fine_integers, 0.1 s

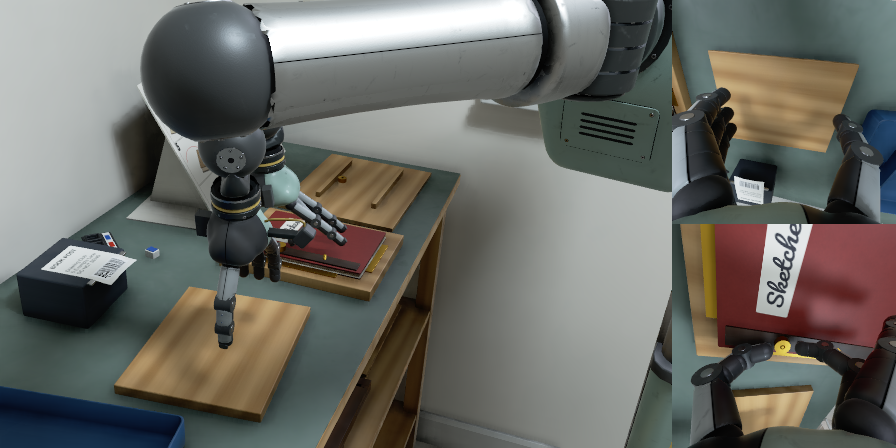R 541 27 41, -15 -8 -98, -85 -50 17, 23, tips 0 -21 129, 23 103 129, 0 19 130, -23 103 129. L 428 281 111, 4 -13 -99, -31 94 -14, 118, tips 0 69 145, 23 -67 147, 0 -67 147, -23 -67 147. Base. Camera -74 935 654, 44 -77 -46, -86 -51 5
54051,2704,4082,25979,-14822,-1369,2253,0,-2109,12898,2303,10297,12871,0,1914,13030,-2303,10269,12900,42832,28117,11092,-4886,30763,-2100,11795,0,6881,14514,2303,-6706,14654,0,-6685,14666,-2303,-6670,14690,0,0,0

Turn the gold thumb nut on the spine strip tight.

54051,2678,3880,29000,-7870,-765,2232,0,-2063,12884,2303,10286,12883,0,1971,13020,-2303,10278,12890,42853,28041,11049,-4881,30762,-2100,11809,0,6868,14522,2303,-6693,14621,0,-6693,14658,-2303,-6665,14683,-2,-1,0
